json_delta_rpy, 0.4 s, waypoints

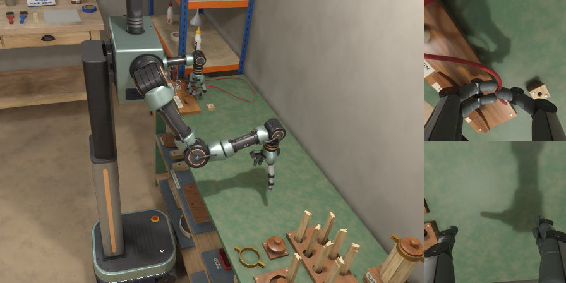R 531 -365 141, 0 0 -100, 0 100 0, 126, tips 0 -75 146, 12 74 147, -12 74 147. L 436 418 53, -1 -1 -100, 85 -52 0, 0, tips 0 10 130, 12 -5 131, -12 -4 131. Base. Camera -105 -1415 1246, 27 73 -62, 96 -28 9

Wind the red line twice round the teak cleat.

{"right": {"position": {"x": -1.4, "y": -0.9, "z": 0.3}, "rotation": {"roll": 0.0, "pitch": -0.1, "yaw": 0.0}, "thumb": {"thumb_x": 0.0, "thumb_y": 0.1, "thumb_z": 0.0}, "index": {"index_x": 0.0, "index_y": -0.1, "index_z": 0.0}, "middle": {"middle_x": 0.0, "middle_y": -0.1, "middle_z": 0.0}}, "left": {"position": {"x": -11.0, "y": -105.9, "z": -18.9}, "rotation": {"roll": 0.3, "pitch": -0.4, "yaw": -19.1}, "thumb": {"thumb_x": 0.0, "thumb_y": -9.4, "thumb_z": -5.5}, "index": {"index_x": 0.0, "index_y": 5.8, "index_z": -3.6}, "middle": {"middle_x": 0.0, "middle_y": 8.2, "middle_z": -4.5}}}
